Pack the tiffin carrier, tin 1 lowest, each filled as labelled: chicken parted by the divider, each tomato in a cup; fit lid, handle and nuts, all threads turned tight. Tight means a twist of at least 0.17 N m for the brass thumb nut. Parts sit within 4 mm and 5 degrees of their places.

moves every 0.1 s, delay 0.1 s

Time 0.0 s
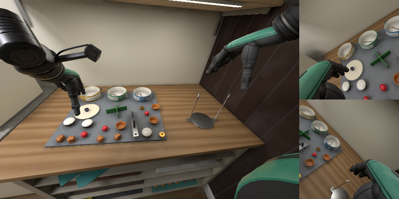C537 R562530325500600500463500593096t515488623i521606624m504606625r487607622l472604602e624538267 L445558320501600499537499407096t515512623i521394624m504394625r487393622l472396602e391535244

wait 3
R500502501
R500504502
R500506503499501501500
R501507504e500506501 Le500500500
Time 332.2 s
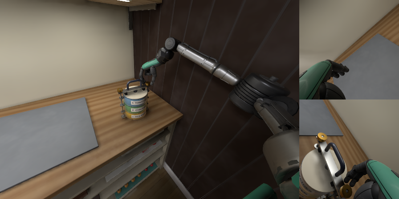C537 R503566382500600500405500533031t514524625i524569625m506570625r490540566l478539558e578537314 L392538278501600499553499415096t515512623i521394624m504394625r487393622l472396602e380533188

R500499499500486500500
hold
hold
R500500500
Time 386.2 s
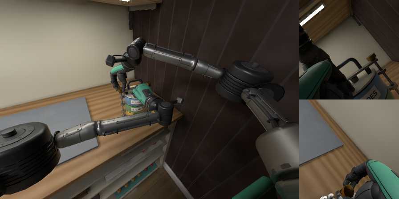C537 R469566362499600500420499560017t509530623i523560625m505564625r490541557l478541552e566530317 L493576358464571561537570439000t522456580i517449625m506456574r490460566l477461559e443554275

hold
R501505503499506500500t513536484r500502499 Li499500499
R501505503499510500500
hold
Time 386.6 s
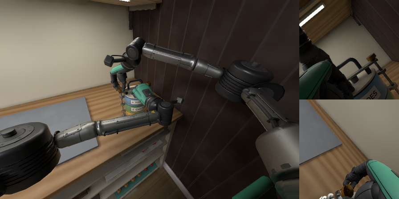C537 R469566362500600500423499564017t511530624i523560625m505563625r490542556l478542551e566530317 L493576358464571561536570439000t522456580i517449625m506456574r490460566l477461559e443554275

R501505503500504499500
hold
hold
R501505503500505500500
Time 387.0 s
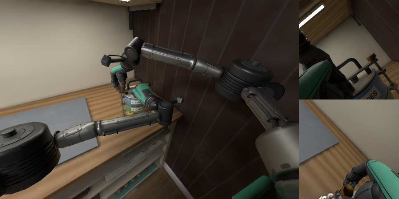C537 R469566362500600501426500568017t512529624i523560625m505563624r490543556l478542551e566529317 L493576358464571561537570439000t522456580i517450625m506456574r490460566l477461559e443554275

R501505503500509500500
R501505502499509500500t512536483m500484492
hold
hold
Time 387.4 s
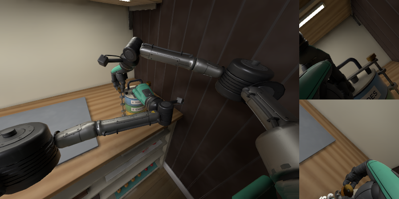C537 R469566362500600500432499574017t512530624i523561625m505563624r490543556l478542551e566529317 L493576358464571561537570439000t522456580i517450625m506456574r490460566l477461559e443554275

hold
R501505502500505499500e498497500
R501505502500509499500e497496500
Re497496500 Li500499500
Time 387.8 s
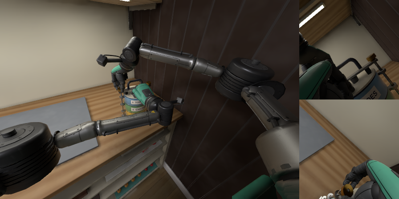C537 R469566362500600500437500577017t513530624i524561625m505563624r490543556l478542551e565528317 L493576358464571560537570439000t522456580i517450625m506456574r490460566l477461559e443554275

hold
hold
hold
R500504502t509531487i497484494m501486494 Li499499500
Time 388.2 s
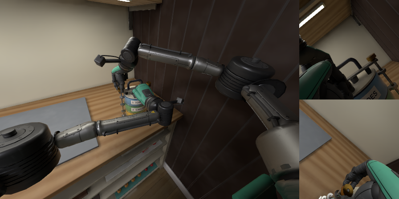C537 R469566362500600501438500579017t514530624i524561625m505563624r490543556l478542551e565527317 L493576358464571560537570439000t522456580i517450625m506456574r490460566l477461559e443554275

R500502502t504514496i499493498m501494498
R500500502t499500500i500501500m499500500
R500499502t500499500m499501500
R501499501500501500500t500499500i500502500m499501500 Li499498500
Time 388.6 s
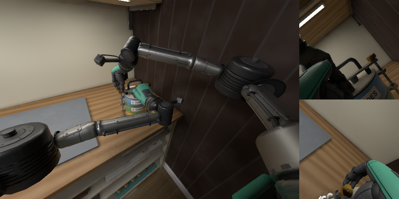C537 R469566362500600500438500579021t514528624i524562625m505564625r490543556l478542551e565527316 L493576358464571560537570439000t522456580i517450625m506456574r490460566l477461559e443554274

Rt501499500i500502500m500502500
Rt501496500i500505500m500504500
Ri499506500m501505500r500499502l500500503
Rt501498500i499506500m501503500r500498506l501498505
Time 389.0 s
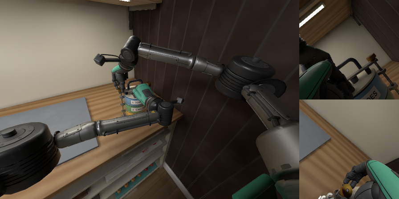C537 R469566362500600500439500579029t514524624i524567625m504568625r490543556l478542551e565527316 L493576358464571560537570439000t522456580i517450625m506456574r490460566l477461559e443554274

Ri500502500m502501500r500498504l501497505
Rr500498506l501498504
Rr500499505l500500503
Rl500500502
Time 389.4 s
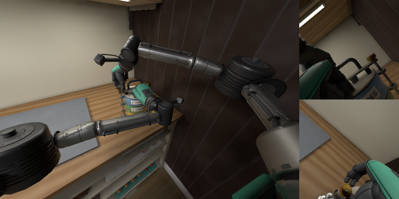C537 R469566362500600500439500579031t515524624i524570625m506569625r490540563l479539557e565527316 L493576358464571560537570439000t522456580i517450625m506456574r490460566l477461559e443554274

Rl500500502
Rr500500501
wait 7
Li499498500
hold
hold
hold
hold
hold
Li499498500
hold
hold
R499499501
Rt500504500i500496500m500496500
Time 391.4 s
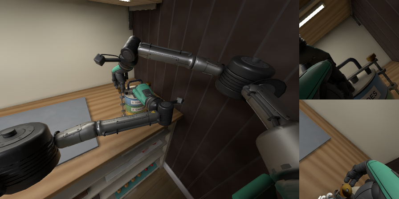C537 R469566362500600500439500579031t515524624i524569625m506569625r490540566l478539559e565527316 L493576358464571560537570439000t522456580i517450625m506456574r490460566l477461559e443554274

hold
Rt500504500i500496500m500496500
R500500500500502500500t500499500i500496500m500496500
R500500501500505500500i500496500m500496500
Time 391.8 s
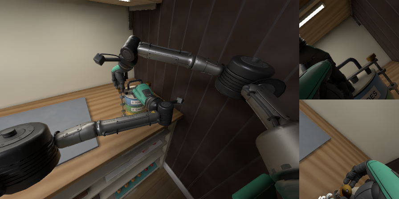C537 R469566362500600500439500579024t515526624i524565625m506565625r490540566l478539559e564527316 L493576358464571560537570439000t522456580i517449625m506456574r490460566l477461559e443554274

R500500501500511500500i500495500m500501500
R500500501500516500500t500505499i499498499m500498499
R500500500500518500500t501516496i499494498m499494497r500500498l501500498
R500500500500517500500t502517496m499492497r500500497
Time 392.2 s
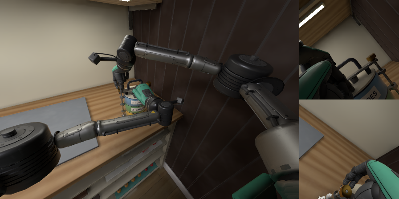C537 R469566362500600500455500590021t514527624i524563625m506564625r490540565l479539559e562526316 L493576358464571560537570439000t522456580i517449625m506456574r490460566l477461559e443554274

R501500501500521500500t503513497i499494498m500494498l501500497
R501500501500525500500t504515496i498492497m500493497r500500497e483493500
R500500501500519500500t505518495i498491497m500492497r500500497l501500498
Rt507520494i498490497m499490496l500500498
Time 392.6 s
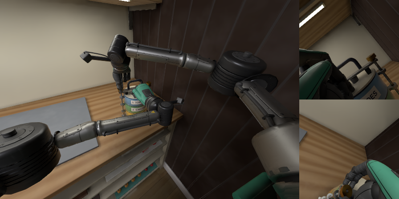C537 R469566362500600500480500598019t511528624i524562625m507563625r490540562l479539556e558524316 L493576358464571560537570439000t522456580i517450625m506456574r490460566l477461559e443554274

Rt509523492i498490496m499489495r500500497l500500498
Rt510526491i498489496m499487495l500500498
Rr500501497l500501498
Ri497488496l500501498
Rt506515496i498494498m500493497r500500499l500500499
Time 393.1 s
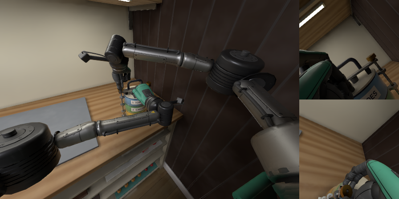C537 R469566362500600500483500599018t511529623i524561624m506563625r490540559l479540553e556524316 L493576358464571560537570439000t522456580i517449625m506456574r490460566l477461559e443554274

Rt500501500i500499500m500499500r500499501l500499501
R501500501t500499500i500501500m500501500
Rt500499500i500502500m500502500
Rt501499500i500502500
Rt500498500i500503500m500503500
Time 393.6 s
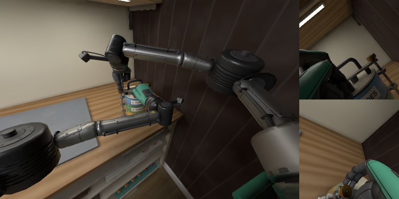C537 R469566362500600500483500599023t510526624i524563625m506565625r490539559l478539553e556524316 L493576358464571560537570439000t522456580i517449625m506456574r490460566l477461559e443554274

Rt500498500
hold
Rt502499500i500502500m500502500r500500502l501500502
Rt503500500i500503500l501499503
R500500500500499500500t504500500r500500505l500500505
R500500500500497499500m500501500r500501504
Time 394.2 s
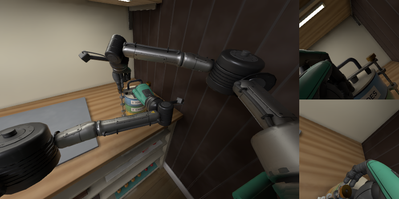C537 R469566362500600500483500599029t513525624i524568625m507569625r490539562l479539556e556524316 L493576358464571560537570439000t522456580i517449625m506456574r490460566l477461559e443554274

R500500501500493500500
R499500501500488500500r500500502l500500501
R500500501500482500500r500500502
R500500500500476500500 Li500498500
